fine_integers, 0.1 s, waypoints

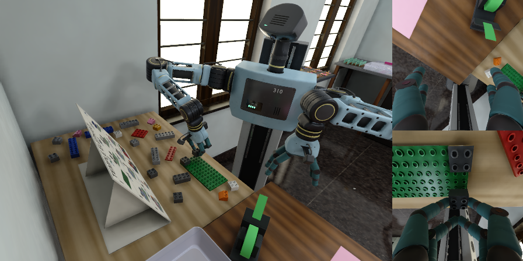R 291 -196 53, -31 13 -94, -43 -90 2, 25, tips 19 -19 130, 19 22 131, -19 6 127, -19 -4 126. L 431 150 190, -1 0 -100, 19 -98 0, 112, tips 19 66 131, 19 -66 131, -19 -66 131, -19 66 131. Base. Camera 1013 76 624, -78 -33 -53, -43 90 8
29137,-19602,5277,-29681,6712,5138,2473,1882,-1859,13042,1857,2235,13115,-1857,563,12678,-1857,-440,12647,43087,15002,19046,-31260,-3008,89,11170,1854,6610,13104,1857,-6608,13104,-1857,-6608,13104,-1857,6614,13101,0,0,0

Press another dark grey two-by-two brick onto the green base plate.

28727,-19923,4154,-29725,6698,5254,1030,1877,636,11885,1857,-1681,11014,-1857,-1706,11143,-1857,1823,11126,43122,15025,19022,-31256,-3005,86,11170,1854,6610,13104,1857,-6608,13104,-1857,-6608,13104,-1857,6614,13101,-1,-22,-5
